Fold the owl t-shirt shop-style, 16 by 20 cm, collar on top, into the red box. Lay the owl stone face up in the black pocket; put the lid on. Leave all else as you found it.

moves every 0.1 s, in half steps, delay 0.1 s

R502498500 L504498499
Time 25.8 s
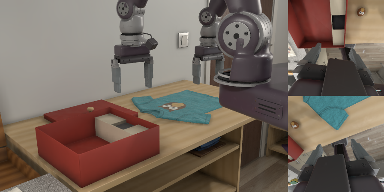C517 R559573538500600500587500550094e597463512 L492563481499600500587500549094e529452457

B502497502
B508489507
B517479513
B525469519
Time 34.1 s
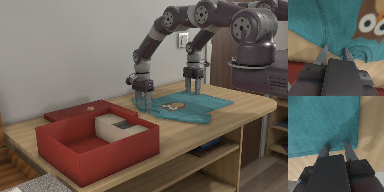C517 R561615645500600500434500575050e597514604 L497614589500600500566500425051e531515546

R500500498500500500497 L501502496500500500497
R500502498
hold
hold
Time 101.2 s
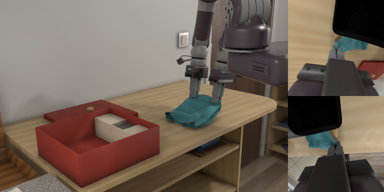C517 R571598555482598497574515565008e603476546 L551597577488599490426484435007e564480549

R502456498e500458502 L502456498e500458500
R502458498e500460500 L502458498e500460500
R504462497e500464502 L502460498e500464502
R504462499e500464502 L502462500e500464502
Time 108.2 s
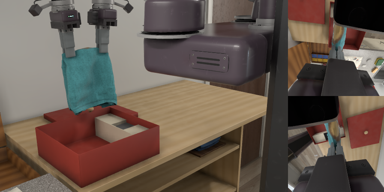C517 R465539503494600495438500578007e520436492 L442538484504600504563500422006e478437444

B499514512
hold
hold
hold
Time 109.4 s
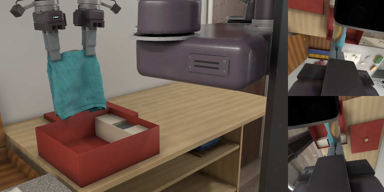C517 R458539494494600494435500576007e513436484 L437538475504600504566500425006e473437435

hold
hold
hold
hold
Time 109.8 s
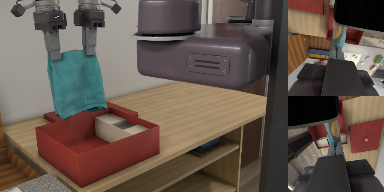C517 R458539494494600494435500576007e513436484 L437538475504600503566500425006e473437435

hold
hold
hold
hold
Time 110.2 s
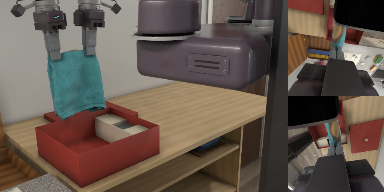C517 R458539494494600494435500576007e513436484 L437538475504600503566500425006e473437435

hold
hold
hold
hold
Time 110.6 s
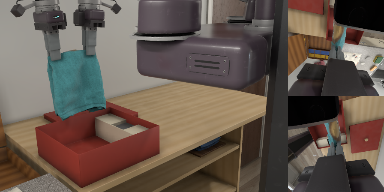C517 R458539494494600494435500576007e513436484 L437538475504600503566500425006e473437435

R493498509503500504500 L493498507503498504500
R483498519507498507500 L484498517507498505500
R474498528509498509500 L474498526509498509500
R467498533512498510500 L469498533512498512500
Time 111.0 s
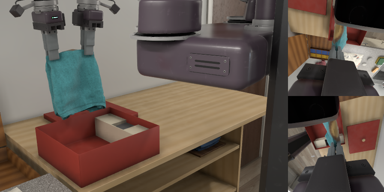C517 R456539497491600497434496575007e513436485 L434538477501600507566504425006e473438435

R463498536514496512500 L465500536512498512500
R463498536514496514500 L465500536514498512500
R465500538514498512500 L465500536514498512500
R465504538512498512500 L467504535512498512500
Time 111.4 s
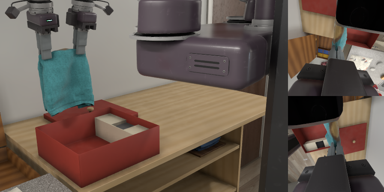C517 R447539505482598506433483573007e511439486 L426539485493598516566517427006e471440437

R465508538512500512500 L467508535512498512500
R467510537512500510500 L467512535512498510500
R469514535510500511500 L467514535510500511500
R469512535510500511500 L469512535510500511500
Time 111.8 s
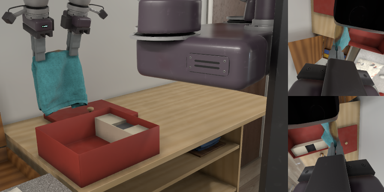C517 R440542513475596514435473571007e508444488 L418541493485596523565527429006e468445440

R476510528509500509500 L478510528509500507500
R485506519 L485506519507500505500
R495502507503500504500 L495502507
R500498502 L500498502
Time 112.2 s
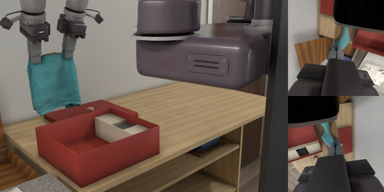C517 R434544518471594519436467569007e506448490 L413544499481594528564533431006e466450442

R504496499
hold
hold
hold
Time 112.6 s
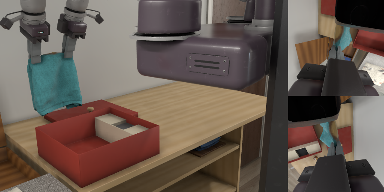C517 R435544518470594519436466569007e506448490 L413543499481594528564534431006e466450442

hold
R502500498 L504498497
hold
hold
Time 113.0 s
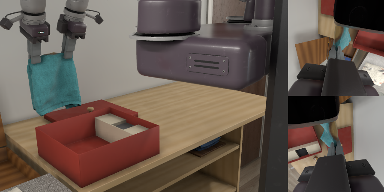C517 R434545518470594519436466569007e505449490 L413544499481594528564534431006e466450442

hold
hold
hold
hold
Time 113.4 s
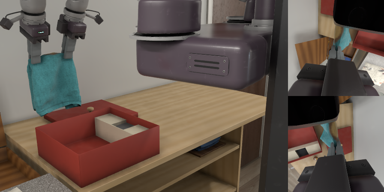C517 R434544518470594519436466569007e505449490 L413544499481594528564534431006e466450442

hold
hold
hold
hold
hold
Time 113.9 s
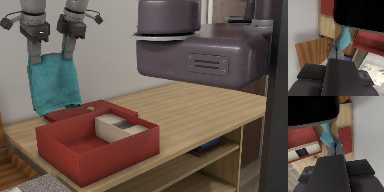C517 R434544518470594519436466569007e505449490 L413544499481594528564534431006e466450442

hold
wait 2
R504508499 L504508497
R504522497 L504522497
R504536497 L506536497
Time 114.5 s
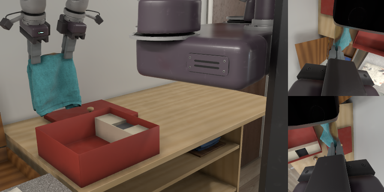C517 R434545518470594519436466569007e505449490 L413544498481594528564534431006e466450442

R505544495 L505542495
R511544492 L509544493502500502500
R516540485 L516542485
R523536478 L523534476
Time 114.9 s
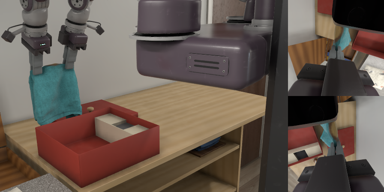C517 R435554517470594519436466569007e503454491 L414554498481594529564534431006e464455444

R528530472 L528528472
R532528469 L530526469
R532526469 L530526469
R532526469 L532526469
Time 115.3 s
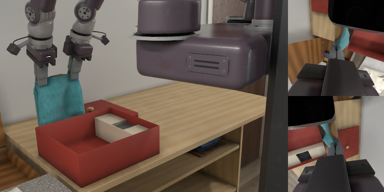C517 R440562512470594519436466569007e502455489 L419561492481594529563534431006e465456443

R532526471500500498500 L530524469498498500500
R532526471498500498500 L530526469496500499500
R532530469495500497500 L532528471495500495500
R532530469495500493500 L532530469495500493500
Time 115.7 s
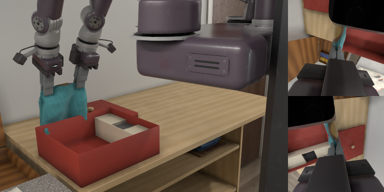C517 R446568505471594518436467569007e502456486 L425567486481594528564533430006e466457441

R532532471493500493500 L532532469493500493500
R532532471491500493500 L530532469491500493500
R532532471491500493500 L530530471491500493500
R532534471493500493500 L530532471493500493500
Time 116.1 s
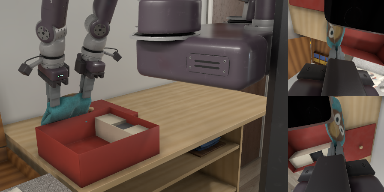C517 R452575499475596513435474571007e500459484 L431574479486596523565526429006e466460441

R528534472495500495500 L528534472495500495500
R528536473 L524534472
R526538474 L524536474
R524536474 L527536476
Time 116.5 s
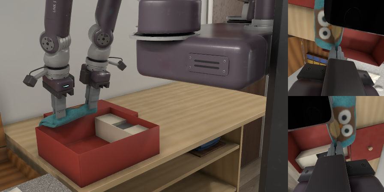C517 R457583493479597510434479572007e499463482 L437582473490598519566521428006e466464441

R525536478 L525536476
R522528483 L519526481
R516518487 L514518488
R509508495 L509508495
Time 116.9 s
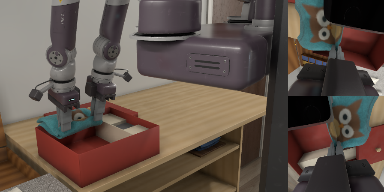C517 R462591488479597510434479572007e502470479 L441590468490598519566521428006e468470438

R506502499
L502498500
hold
hold
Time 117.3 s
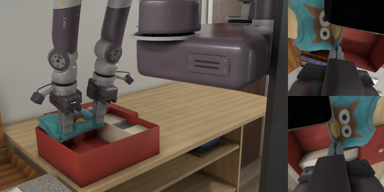C517 R463592488479597510434479572007e502472478 L442591468490598519566521428006e469472437

hold
hold
L502498500
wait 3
R505506495500500498500 L505504495
R509514493498500498500 L509512493498500498500
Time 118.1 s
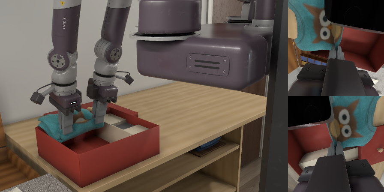C517 R463592488479597509434479572007e502471478 L442591468490598519566521428006e469472437

R512520488498500498500 L512520488497500496500
R516524487497500496500 L516524485497498496500
R518526485495500497500 L518526483495498497500
R518526483496500499500 L518528485495500497500
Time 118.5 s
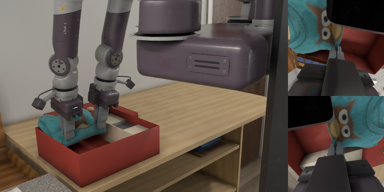C517 R465596485482598508434482572007e501475478 L444595466492598517567518428006e469475437

R518526483496500499500 L518528485
R518526483495500497500 L518526483498500498500
R520524483497498496500 L519520481495500497500
R521520481497498496500 L521518479495500497500
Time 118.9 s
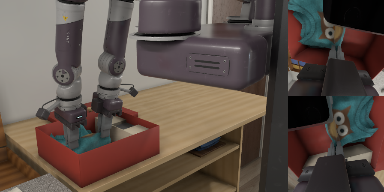C517 R468602482484599505433485573007e500479477 L447602462494599515567515427006e469480437

R523516478 L523518476
R527516476496500499500 L523516476498500498500
R527512476496500499500 L527512476
R527510478 L527508476498500498500
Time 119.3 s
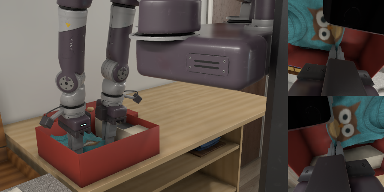C517 R472607477485599503433488573007e501483474 L451606457496599512567512427006e470483435

R527506476 L527506476
R527504476 L525504476
R523502480 L521502479
R516502485500500498500 L516500485
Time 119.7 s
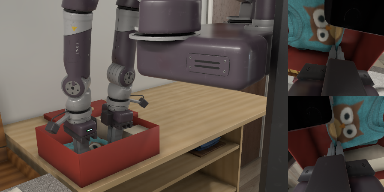C517 R477608472486599502433489573007e505484470 L456608452496599511567511427006e474484432

L509500493
R506500499
hold
hold
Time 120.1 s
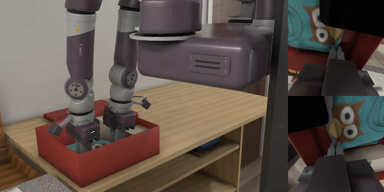C517 R478609470487599502432490573007e506485469 L457608450496599511567511427006e475485430

hold
hold
hold
hold
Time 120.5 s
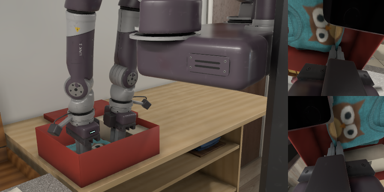C517 R479609470487599502432490573007e506485469 L458608450496599511567511427006e475484430

hold
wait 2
R506498497498500500509 L506498497498500498510
R507498495498500498517 L507498493497500496518
R509498493497500496500 L509498493497500496500
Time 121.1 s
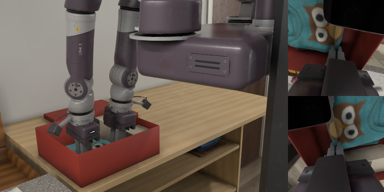C517 R479609470487599501432490573017e506485469 L458608450497599511567510427017e475484431

R511496490495500497500 L509496493495500497500
R511494490493500497500 L513494490493500497500
R513492490493500495500 L512490488493500495500
R513488490493500493500 L513486490493500493500
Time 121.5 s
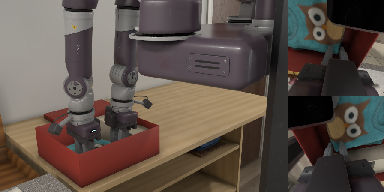C517 R480608468489599498432494573024e502483469 L459607448500600508567506426024e473483433

R513482492495500493500 L511482492495500493500
R509474495 L509474493
R506464497 L505466495
R504452499 L504454499
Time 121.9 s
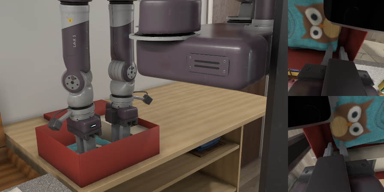C517 R482605466494600495432500574024e496478469 L461604447504600504568500426024e470478434

R504444501498500500500 L501444504498500500500
R499438506 L497436507
R496438511 L494436511
R494446511e503468506 L492446511e486446512
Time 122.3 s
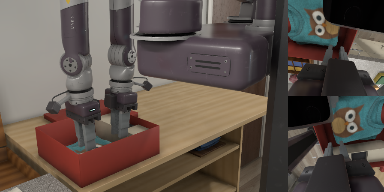C517 R481593467493600494432500574024e496467470 L461592447504600504568500426024e470467435

R495458509 L492456511
R497470509 L495470507
R501486504 L501486504
R502496502
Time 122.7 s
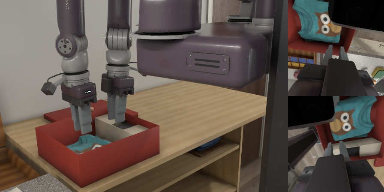C517 R480583469493600494432500574024e498458472 L459583449504600503568500426024e468457437

hold
L502498500
hold
hold
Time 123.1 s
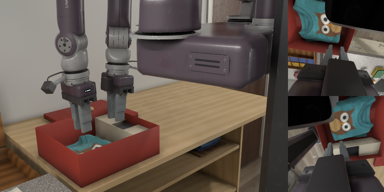C517 R479583469493600494432500574024e498457472 L459582449504600503568500426024e468457437

hold
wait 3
R507496505502500502503 L501498504500492502504
R514494514503502506508 L500496510498484502512
R523494521505502507500 L498494514496476503500
